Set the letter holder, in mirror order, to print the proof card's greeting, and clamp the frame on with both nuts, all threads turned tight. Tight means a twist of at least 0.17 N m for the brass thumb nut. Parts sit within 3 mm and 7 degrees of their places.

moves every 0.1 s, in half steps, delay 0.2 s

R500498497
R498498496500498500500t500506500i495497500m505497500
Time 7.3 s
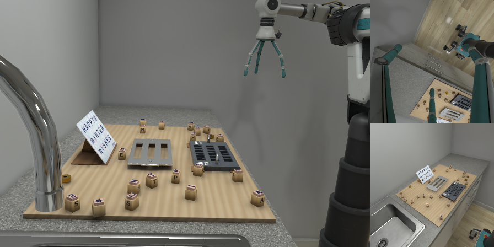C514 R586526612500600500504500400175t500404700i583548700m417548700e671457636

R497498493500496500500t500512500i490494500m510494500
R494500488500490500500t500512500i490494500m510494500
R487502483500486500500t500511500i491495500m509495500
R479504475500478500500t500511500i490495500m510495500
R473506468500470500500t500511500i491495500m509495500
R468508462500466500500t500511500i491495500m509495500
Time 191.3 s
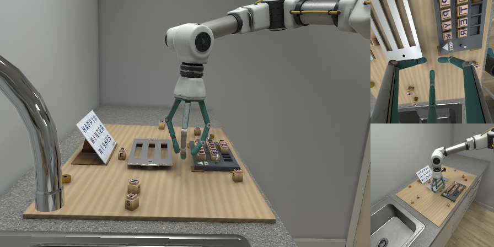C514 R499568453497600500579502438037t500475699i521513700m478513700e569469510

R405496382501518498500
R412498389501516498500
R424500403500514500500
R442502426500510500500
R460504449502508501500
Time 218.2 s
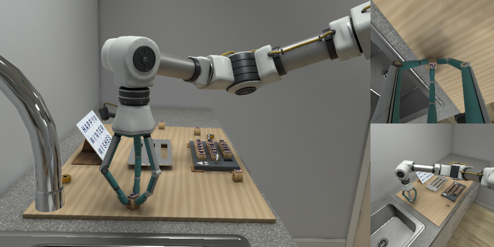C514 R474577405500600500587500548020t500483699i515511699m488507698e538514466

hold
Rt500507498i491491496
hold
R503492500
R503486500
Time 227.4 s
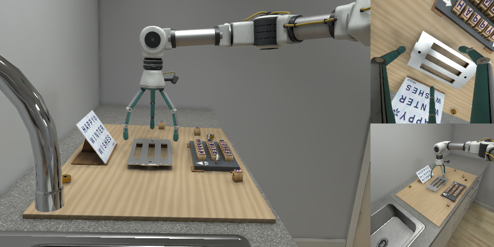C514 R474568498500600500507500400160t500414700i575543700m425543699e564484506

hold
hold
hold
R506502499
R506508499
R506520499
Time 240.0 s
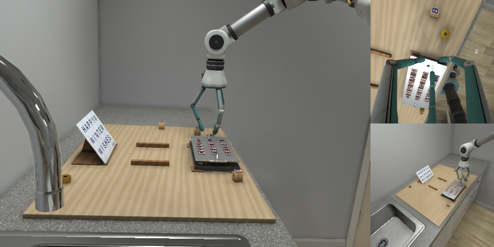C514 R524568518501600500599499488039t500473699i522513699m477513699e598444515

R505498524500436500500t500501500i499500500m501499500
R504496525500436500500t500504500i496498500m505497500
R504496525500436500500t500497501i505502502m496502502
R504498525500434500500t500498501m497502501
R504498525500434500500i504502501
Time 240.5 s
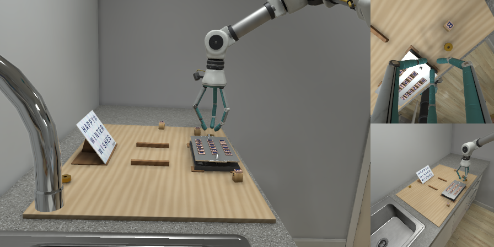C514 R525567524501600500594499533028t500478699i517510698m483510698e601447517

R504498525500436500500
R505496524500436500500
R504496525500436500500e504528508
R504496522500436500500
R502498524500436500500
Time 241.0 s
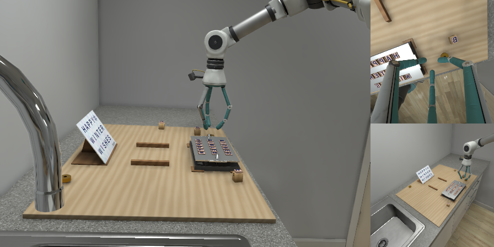C514 R525567530501600500569499572036t500476700i521512699m479512699e603449518

R504498525500436500500
R504498525500434500500
R504498525500436500500
R504496522500436500500
R504500522500442500500
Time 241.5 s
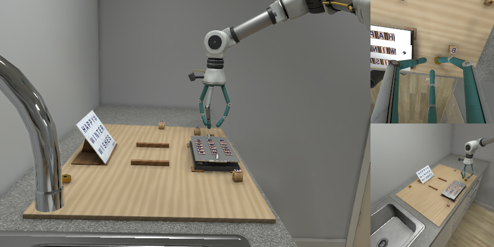C514 R525567535500600500530500595036t500476700i521512699m479512699e604453519

R504508518500450500500
R502514514500460500500
R503516510502472501500
R502512504502482501500
hold
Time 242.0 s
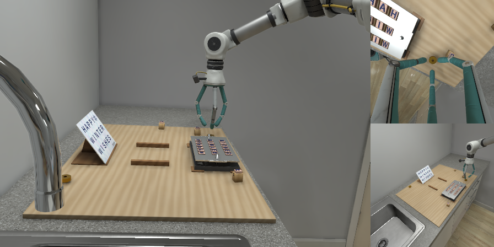C514 R526570540500600500491500600036t500476700i521512699m479512699e604456520

R501500498
hold
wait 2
R502504497
R502514497
R502526497
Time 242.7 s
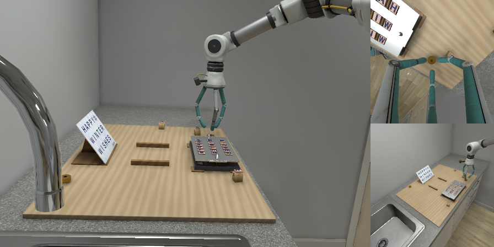C514 R526571540500600501487499599036t500476700i521512699m479512699e604456520

R504532498
R504534498
R504530498t500503500i498499500m502499500
R502524497t500505500i496498500m507496500e486526502
R501516496t500505500i496498500m508495500
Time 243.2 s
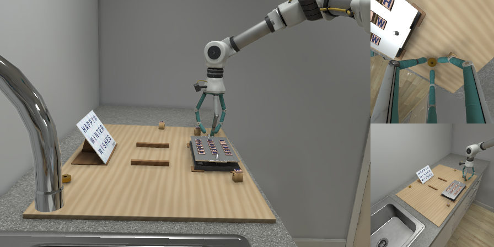C514 R526577540500600501487500599036t500476700i521512699m479512699e603458520

Rt500505500i496498500m504498500
Rt500505500i496498500m499500500
Rt500502499i497498499m503498499
Rt500506498i492494497m511494497
Rt500509497i488491495m515491495
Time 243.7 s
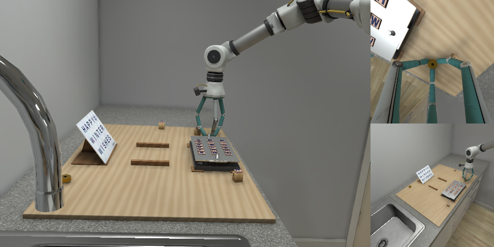C514 R526580540500600501487499599024t500482700i516510700m484509699e602460520

Rt500511496i486491494m515492494
Ri484492494
Rt500511496
Rm515492494
Rt500511497i484491494
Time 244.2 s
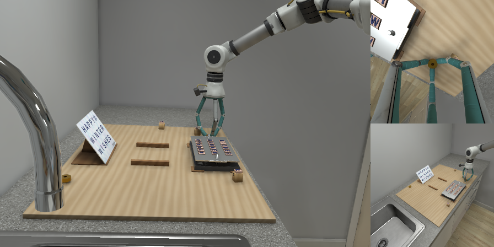C514 R526580540500600501487499599021t500483699i516509699m487507699e602460520

Ri483490494m516492494
Rt500512497
R501494498t500512496i482490493m517491493
R501486498i482489493m518491493
R501474498t500513496i481489493
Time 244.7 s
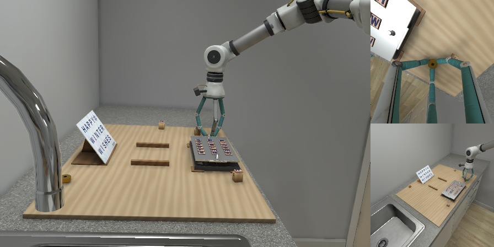C514 R526580540500600501487499599021t500483699i516510699m487508699e602460520

R502460497m519491493
R503450490498494499500
R500442480498482499500t500513496i480488492m519490492
R495440462498462499500i479488491m520490492
R492446440500440500500t500514495
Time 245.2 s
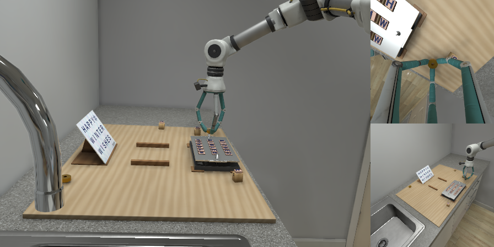C514 R526572539500600500484500599021t500484699i516510699m487508699e604457520

R489456420500418500500i478488491
R488470405500400500500e499506502
R486484401500396500500
R487496409500404500500
R490502426498422499500
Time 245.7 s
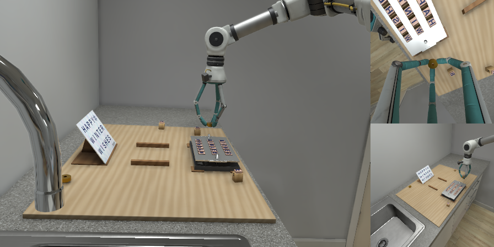C514 R524565524500600500433500574020t500484698i516510699m487508699e607455520

R493506448498444499500
R496504468498466499500
R499502484
hold
hold
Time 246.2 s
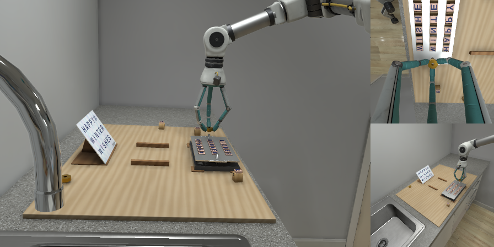C514 R522566514501600500410500543020t500484698i516510699m487508699e605456520

R502498497
Rt500513496i479488491m521490491
hold
R502500497
R502502497
R502506497
R502508497
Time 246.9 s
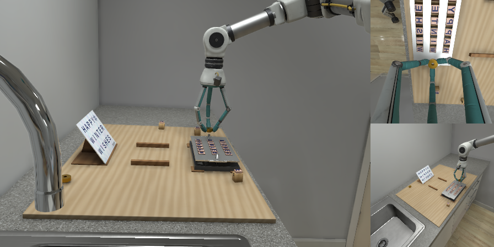C514 R522566513501600500409501542020t500484698i516510699m487508699e604456520

R501508498
R501510498
R501510498
R502510497
R502508497i478488491m521491492
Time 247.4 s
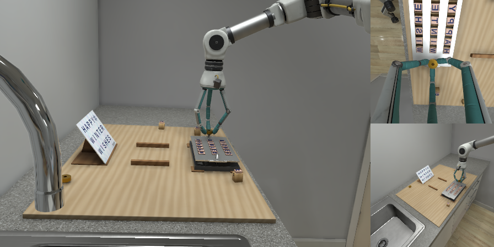C514 R522568513501600500409501542020t500484698i516510699m487508699e603457520

R502506497
R502504497
hold
hold
R502500497500526500500
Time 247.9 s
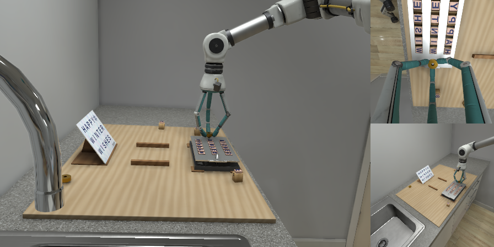C514 R522570513501600500409501542020t500484698i516510699m487508699e603457520

R502500497500554500500e493506500
R504500495500590500500t500512497i479489492m520492492
R504500495500614500500
R502500494500630500500e490496497
R502500494500636500500
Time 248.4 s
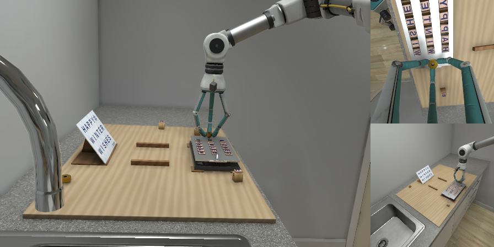C514 R523570513500600500428500569021t500484699i516510699m488509699e603456519

R502500494500638500500
R502500494500640500500e485494497
R500500493501640498500
R499500494500640500500
R499500494500638500500e485496497
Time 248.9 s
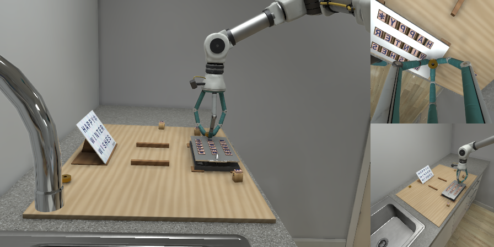C514 R523570513500600500515500599021t500484699i517510699m488509699e601454519

R499500494500638500500
R498500496500638500500
R498500496500640500500t500511497i478491492m518490493
R500500497500640500500e482494494
R500500497501640498500
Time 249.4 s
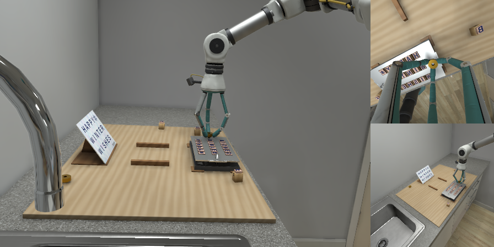C514 R522570512500600500586500551021t500484699i517510699m488509699e600451518

R500500497500640500500
R498500499500640500500
R498500499500638500500e482494494
R500500500500638500500
R500500500500638500500
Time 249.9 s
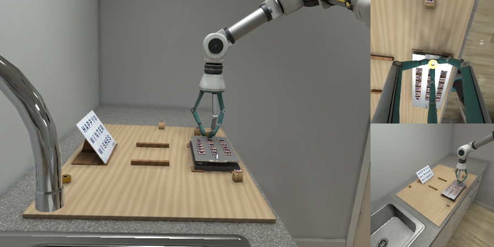C514 R522570512500600500585500447021t500484699i516510699m488508699e597447516

R501500498500640500500
R501500498500640500500e479492492
R503500500500640500500
R503500500500638500500i478490491m519492493
R503500500500638500500
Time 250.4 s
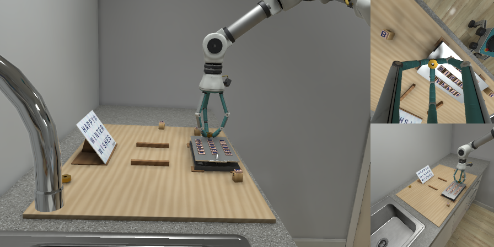C514 R521570513500600500513500401021t500484699i516510699m487508699e594444514

R503500500500640500500e477488488
R504500498500636500500i479490492
R504500498500622500500
R504500498500600500500
R502500497500566500500
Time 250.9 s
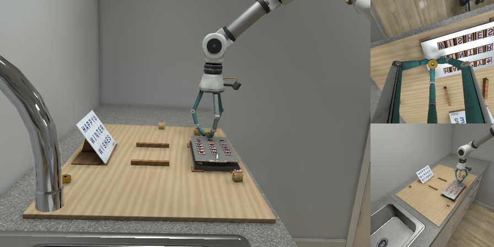C514 R522570513500600500425500434021t500484699i516510699m487508699e591439511

R502500497
hold
hold
hold
Rt500509497i484493495m515494495
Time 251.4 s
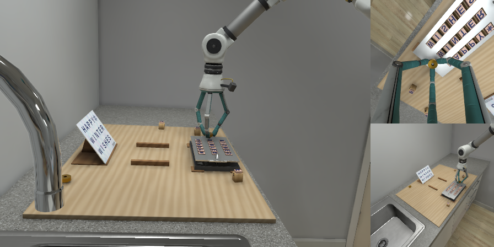C514 R522570514500600500404500474021t500484699i516510699m487508699e588436509

Rt500503499i495497498m505498498
R504500495t500499500i501500500m499500500
R503498492499496502500t500499500i501501500m499501500
R503498492499476502500t500498500i501501500m499501500
R504496495500448500500t500498500i502501500m499501500
R502496497500414500500t500496500i503502500m498502500e516530519
R502496497500388500500t500497500i501501500
R502498497500372500500i499500500
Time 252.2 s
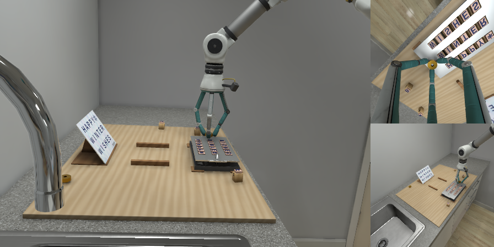C514 R522570513500600500413500452029t500479699i519512699m482510699e590437510

R501496498502366501500t500499500i500499500m498501500
R501498498502364501500e516538519
R501498498502364501500t500499500m498501500
R501498498500364500500
R501496498501364498500
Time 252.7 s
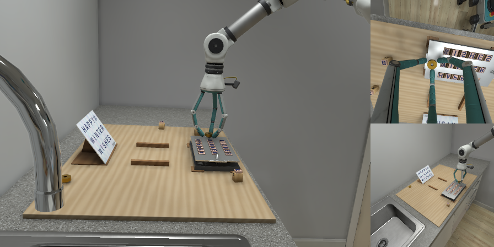C514 R522570513499600500488500401033t500477699i519511699m480512699e595442514

R501496498501362498500i501501500
R501496498502362501500e512532514
R501498498500364500500
R503498500500364500500
R504498498500364500500
